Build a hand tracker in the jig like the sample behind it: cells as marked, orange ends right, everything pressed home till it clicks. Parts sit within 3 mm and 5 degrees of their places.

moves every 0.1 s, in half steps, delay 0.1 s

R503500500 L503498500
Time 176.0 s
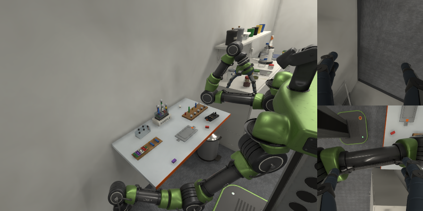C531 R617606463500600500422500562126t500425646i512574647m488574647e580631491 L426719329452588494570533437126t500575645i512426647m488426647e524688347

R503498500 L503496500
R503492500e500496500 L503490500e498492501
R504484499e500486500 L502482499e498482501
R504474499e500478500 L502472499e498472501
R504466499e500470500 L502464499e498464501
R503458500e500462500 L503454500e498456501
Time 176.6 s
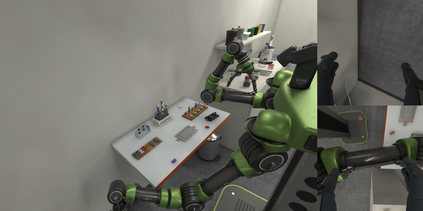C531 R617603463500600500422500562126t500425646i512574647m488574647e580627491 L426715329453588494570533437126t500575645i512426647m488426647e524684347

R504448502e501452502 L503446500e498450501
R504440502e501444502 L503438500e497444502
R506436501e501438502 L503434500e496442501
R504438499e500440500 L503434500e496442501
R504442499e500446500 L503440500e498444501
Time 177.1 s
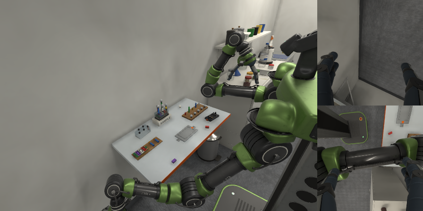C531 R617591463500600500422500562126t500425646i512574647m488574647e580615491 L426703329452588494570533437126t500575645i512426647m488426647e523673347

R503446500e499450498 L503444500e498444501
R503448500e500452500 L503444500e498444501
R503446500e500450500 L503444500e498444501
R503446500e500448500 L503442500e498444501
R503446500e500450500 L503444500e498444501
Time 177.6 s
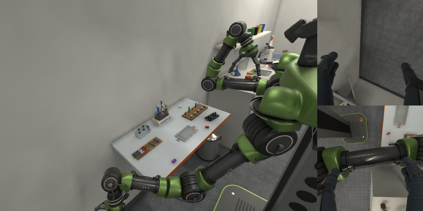C531 R617579463500600500422500562126t500425646i512574647m488574647e580604491 L426692329453588494570533437126t500575645i512426647m488426647e523662347

R503446500e500450500 L503444500e498444501
R504446499e500450500 L503444500e498444501
R504444499e500448500 L503442500e498444501
R504446499e500448500 L503444500e498444501
R503446500e500450500 L502444499e498444501
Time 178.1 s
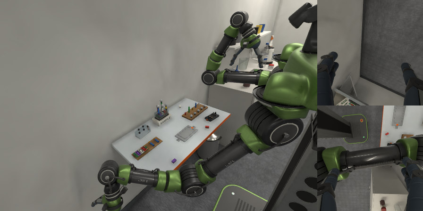C531 R617568463500600500422500562126t500425646i512574647m488574647e580592491 L426680329453588494570533437126t500575645i512426647m488426647e523651347

R504446502e500448500 L502442499e498444501
R504446502e500450500 L503442500e498444501
R506446501e501450502 L503444500e498444501
R504444499e500448500 L503442500e498444501
R504446499e500450500 L503444500e498444501
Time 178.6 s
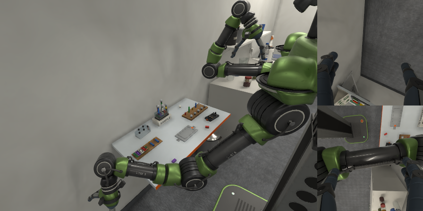C531 R617557463500600500422500562126t500425646i512574647m488574647e580581491 L426669329453588494570533437126t500575645i512426647m488426647e523639347

R503448500e500452500 L503446500e498444501
R503446500e500450500 L503444500e498444501
R503444500e500448500 L503442500e498444501
R504446499e500450500 L503444500e498444501
R506448501e500450500 L503444500e498444501
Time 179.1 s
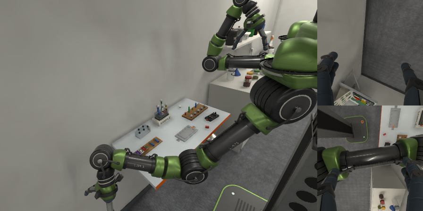C531 R617545463500600500422500562126t500425646i512574647m488574647e580570491 L426658329453588494570533437126t500575645i512426647m488426647e523628347

R506448501e500452500 L503446500e498446501
R506448501e500452500 L503446500e498446501
R504446499e500450500 L503444500e498446501
R504446499e500450500 L503442500e498446501
R503448500e500452500 L504446499e498446501
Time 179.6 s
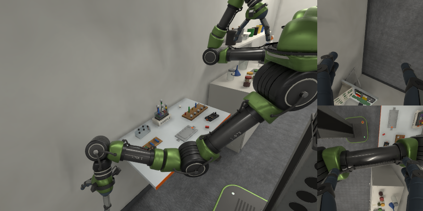C531 R617534463500600500422500562126t500425646i512574647m488574647e580559491 L426647329453588494570533437126t500575645i512426647m488426647e523617347

R503446500e500450500 L504444499e498446501
R503448500e500452500 L504446499e498446501
R506448501e500452500 L503446500e498446501
R506450501e500454500 L503448500e498446501
R506456501e502460499 L503454500e501446502
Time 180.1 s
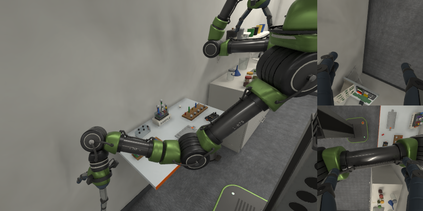C531 R617524463500600500422500562126t500425646i512574647m488574647e580548491 L426636329453588494570533437126t500575645i512426647m488426647e523606347

R504464499e502468499 L503462500e501452502
R504474499 L503472500e501464502
R504484499 L503482500e498478501
L503488500
hold
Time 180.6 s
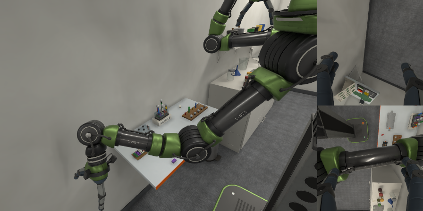C531 R617519463500600500422500562126t500425646i512574647m488574647e580543491 L426631329453588494570533437126t500575645i512426647m488426647e524600347

hold
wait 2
R510508517504492485500 L492492499497504507500t500492500i500508500m500508500
R514522537507482468500 L482490503496504515500t500488500i500512500m500512500
R511538563512468445500 L498492524495498531500t500489500i500511500m500511500
R502550585517458431500 L524496554498488546500t500489500i500511500m500511500
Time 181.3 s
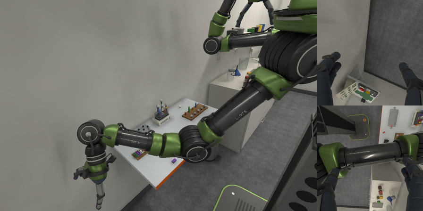C531 R618521466511599503419507558126t500425646i512574647m488574647e579551487 L424630329448585493567536435113t500566646i512436647m488436647e525601348

R486562601522452420500 L554500582503478552500t500489500i500511500m500511500
R469570608525446418500 L570498600509470553500t500489500i500511500m500511500
R451584609528442419500 L575498608518466549500t500489500i500511500m500511500
R435598605528440419500 L577500610528462542500t500489500i500511500m500511500
R428614599526440420500 L574508610537462535500t500489500i500511500m500511500
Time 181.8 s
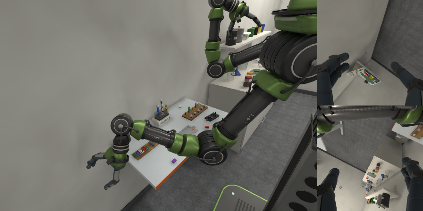C531 R614534488557577529419548532126t500425646i512574647m488574647e587587467 L434630347424563485561561449081t500549646i512452647m488452647e548616355

R426624592526440420500 L573514608546462526500t500489500i500511500m500511500
R433630588523440419500 L571524606553464519500t500489500i500512500m500512500
R443632585522440418500 L569532603557466508500t500488500i500512500m500512500
R450626585518440418500 L568540601562466497500t500487500i500512500m500512500
R456616586514438416500 L567544600565468488500
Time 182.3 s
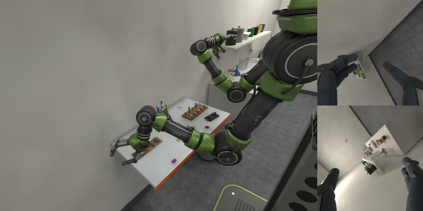C531 R600558507569529566450585516126t500425646i512574647m488574647e617615450 L448634369419556483558581490046t500532646i512469647m488469647e561620358

R454604587507438417500 L564546599566470479500t500487496i500510497m500510497
R448596589502436417500 L563546598566470472500t500496500i500504500m500504500
R439592586495436417500 L561546599563470465500t500489497i500508498m500508498
R429590586488436418500 L561548599560468457500t500478490i500518494m500518494
R421590582482436417500 L561548599553466450500t500498500i500502500m500502500
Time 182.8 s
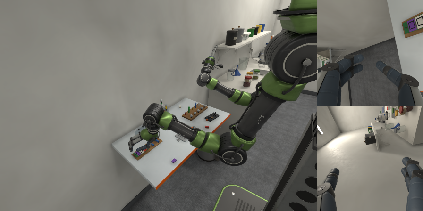C531 R588578526539492592502600508126t500425646i512574647m488574647e644623441 L461645391433574496567563539018t500516644i512481645m488481645e564621358

R414592576478438418500 L560548597546464445500t500510504i500494503m500494503
R412598566474438420500 L558548598538464443500t500515506
R409602555470436421500 L558550598531462443500
R412606541468436422500 L558550598522460445500
R418604529468436425500 L560552597514460448500
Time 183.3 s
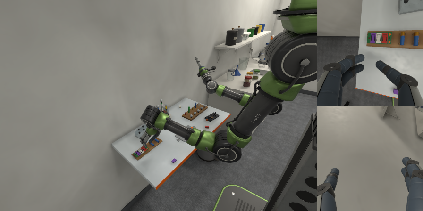C531 R568598541493500600554584504126t500425646i512574647m488574647e653624438 L474656412465593507567520571025t500521645i512479647m488479647e559619362

R433594516471444432500 L561552599505460452500
R447584506474450443500 L560552597498462457500
R457584494474448443500 L555546591494468465500
R460592482470440438500 L548540577492476471500
R471598469468434432500 L533524550493484483500
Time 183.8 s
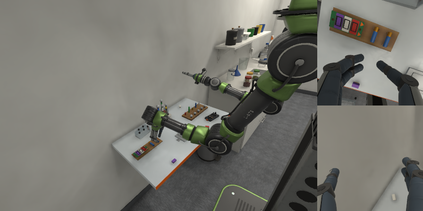C531 R554618543462530587583553518126t500425646i512574647m488574647e652624439 L486667432495600502549501587026t500522646i512479647m488479647e554616370

R482600458464432430500
R500600446461432429500
R517596438460434430500 L502500499
R535592433457436430500
R551584431453438428500
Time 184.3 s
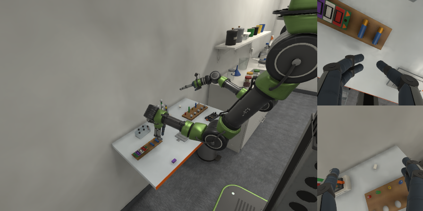C531 R552640533452570553584519550126t500425646i512574647m488574647e646623448 L490669436500600500544500590026t500522646i512479647m488479647e553615372

R566572431452442426500
R574562432449446426500
R574548439454456429500
R567536449459466436500
R548538463472478454500
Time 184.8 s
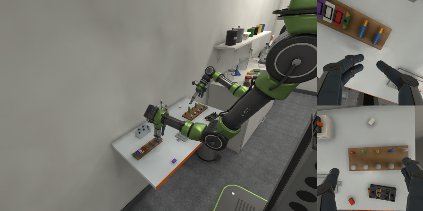C531 R566655519484598511564502576126t500425646i512574647m488574647e637619460 L489669437500600500544500590026t500522646i512479647m488479647e553615372

R528542477482488471500
R513536488491494487500
hold
hold
hold
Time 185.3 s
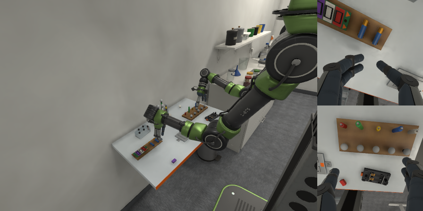C531 R571662515500600500558500581126t500425646i512574647m488574647e635618462 L489669436500600500544500590026t500522646i512479647m488479647e554615372

hold
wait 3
R502496499 L503496498
hold
hold
hold
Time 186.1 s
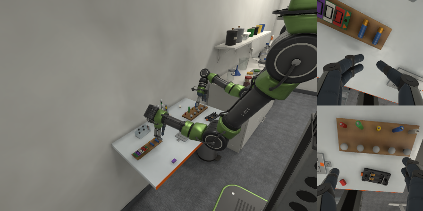C531 R571662515500600500558500581126t500425646i512574647m488574647e635618462 L490669436500600500544500590026t500522646i512479647m488479647e554615372

hold
B500500495
B499502481
B499504466
B499504459
B499503465
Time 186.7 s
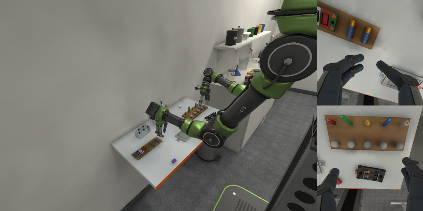C531 R582662519500600500565500576126t500425646i512574647m488574647e641618461 L494669447500600500552500586026t500522646i512479647m488479647e553615378

B499502481
R500500497
hold
hold
hold
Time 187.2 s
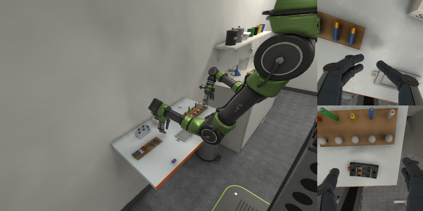C531 R586662520500600500568500574126t500425646i512574647m488574647e644618460 L496669452500600500555500584026t500522646i512479647m488479647e553615380

hold
R509504479509504509500 L495472476500490500500t500502500i500498500m500498500
R515510455515510514500 L486444453500476500500t500507500i500493500m500493500
R524534426509524509500 L475412424500454500500
R527554414497532500500 L470392403500436500500
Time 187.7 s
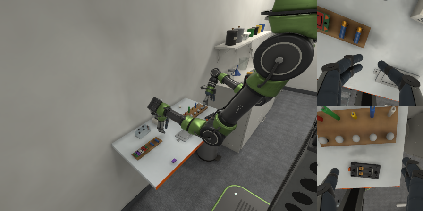C531 R588664515495600505571500570126t500425646i512574647m488574647e649621451 L494662446500600500544500590036t500527646i512474647m488474647e554617377

R524566421490532493500 L465384392500422500500
R518562440490524493500 L462386389500414500500
R510542466494514495500 L460400383500416500500
R506522484 L459420382500424500500
L465448390500442500500
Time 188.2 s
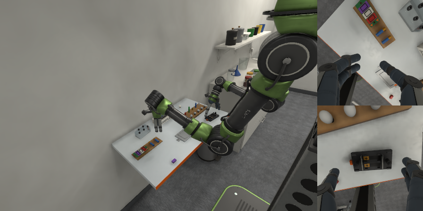C531 R591675503500600500582500558126t500425646i512574647m488574647e655623442 L486640423500600500489500599040t500529646i512472647m488472647e558620367

L471470408500460500500
L483486438498478501500
hold
L497498490
hold
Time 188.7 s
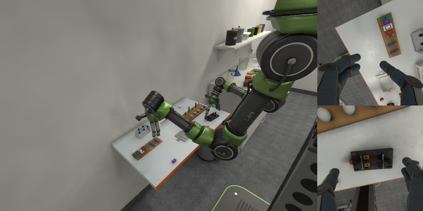C531 R592675503500600500582500557126t500425646i512574647m488574647e655623441 L482636410500600500471500596040t500529646i512472647m488472647e559620364

hold
hold
R502520499
R503540500
R503552500
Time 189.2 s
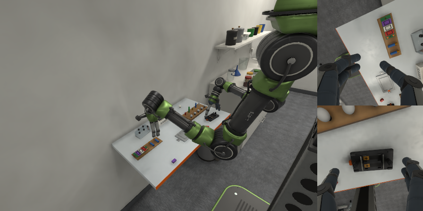C531 R592678503500600500582500557126t500425646i512574647m488574647e655623441 L482636410500600500471500596040t500529646i512472647m488472647e558620364

R501548502t500504500i500496500m500496500
R500538500t500509500i500492500m500492500
R502526499t500505502i500497501m500497501
R502514499t500501500i500499500m500499500
Rt500503499i500496499m500496499
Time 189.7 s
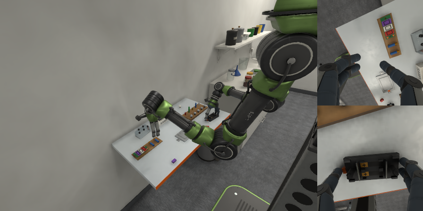C531 R592686503500600500582500558121t500431647i512569647m488569647e655623442 L482636410500600500471500596040t500529646i512472647m488472647e558620364

R502502499t500502499i500497499m500497499
Rt500499500i500501500m500501500
Rt500506503i500496502m500496502
Rt500514504i500490503m500490503
R502496499t500519503i500485503m500485503
R502490499
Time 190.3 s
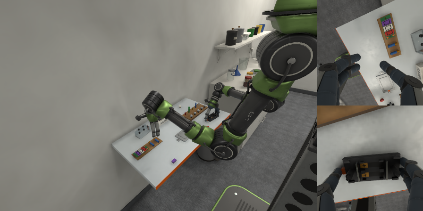C531 R592686503500600500582500558116t500434647i512566647m488566647e655623442 L482636410500600500471500596040t500529646i512472647m488472647e558620364

R500472497505490504500i500485502m500485502
R497446492515472514500
R488426484527446520500
R477414475537422525500i500486503m500486503 L503498498
R462424464544406523500
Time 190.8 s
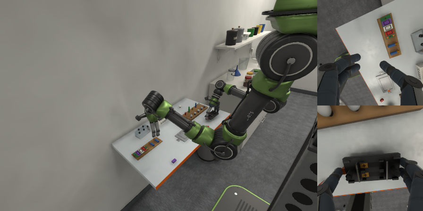C531 R590677502491599509570500572115t500434646i512566647m488566647e657624438 L482636411500600500471500596040t500529646i512472647m488472647e558620364

R446448452547398521500
R437474447549396517500
R433492445551396513500
R433498445553396509500
R433500445554396503500
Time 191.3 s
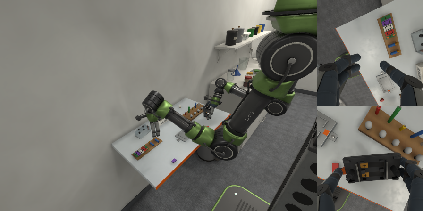C531 R578669493465590527506474596115t500434646i512566647m488566647e659624434 L482637410500600500471500596040t500529646i512472647m488472647e559620364

R434500446555396498500
R433500447555396490500
R433498447554396486500
R432498446552396480500
R430498447552398477500
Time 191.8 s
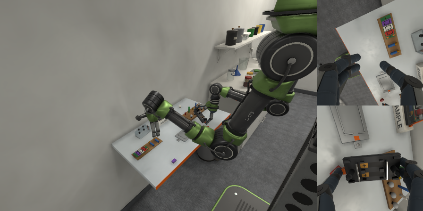C531 R563669482448581527442443558115t500434646i512566647m488566647e656624435 L482636410499600500471500596040t500529646i512472647m488472647e559620364

R429498445551398475500
R425496443549398472500
R422496443545398467500
R419504442538398458500
R418516443529402447500
